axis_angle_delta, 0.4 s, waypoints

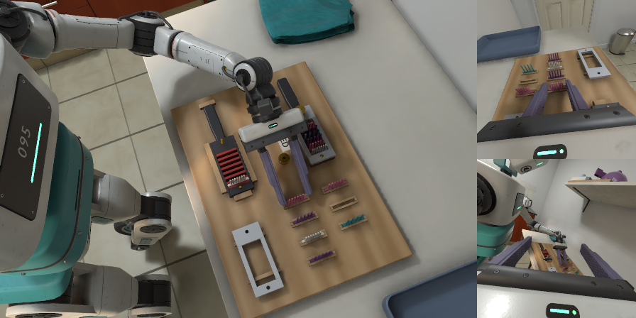R 290 -302 332, 26 96 -7, 93 -24 27, 128. L 548 -9 53, 23 -80 -56, -96 -27 0, 47. Camera 486 -292 849, -6 43 -90, 99 -7 -10

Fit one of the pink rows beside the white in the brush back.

right position: 0.0 0.0 0.0; rotation: 0.03 0.05 -1.00 0.1
left position: 0.0 0.0 0.5; rotation: 0.99 0.17 0.00 0.7; gripper: 2.9
